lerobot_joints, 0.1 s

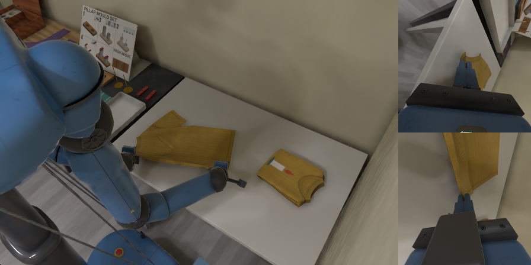R joints 13 -3 75 43 -42 -155, 515 -213 39, 63 32 -71, 64 31 71, 3. L joints -52 -12 82 -47 -82 6, 342 142 41, 50 53 -68, 63 31 71, 4. Torso joints 836. Base. Camera -83 -667 1129, 48 45 -75, 63 -77 -6
{"right_j1.pos": 13.2, "right_j2.pos": -3.5, "right_j3.pos": 74.5, "right_j4.pos": 42.8, "right_j5.pos": -42.5, "right_j6.pos": -154.6, "right_grip.pos": 4, "left_j1.pos": -51.9, "left_j2.pos": -12.4, "left_j3.pos": 82.3, "left_j4.pos": -46.8, "left_j5.pos": -82.4, "left_j6.pos": 6.1, "left_grip.pos": 4, "t1.pos": 836.1, "forward.pos": 0.0, "left.pos": 0.0, "turn_left.pos": 0.0}

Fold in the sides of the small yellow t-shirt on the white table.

{"right_j1.pos": 14.0, "right_j2.pos": -4.0, "right_j3.pos": 73.9, "right_j4.pos": 43.9, "right_j5.pos": -42.2, "right_j6.pos": -156.7, "right_grip.pos": 1, "left_j1.pos": -53.8, "left_j2.pos": -12.1, "left_j3.pos": 80.6, "left_j4.pos": -46.3, "left_j5.pos": -82.7, "left_j6.pos": 8.3, "left_grip.pos": 0, "t1.pos": 836.1, "forward.pos": 0.0, "left.pos": 0.0, "turn_left.pos": 0.0}
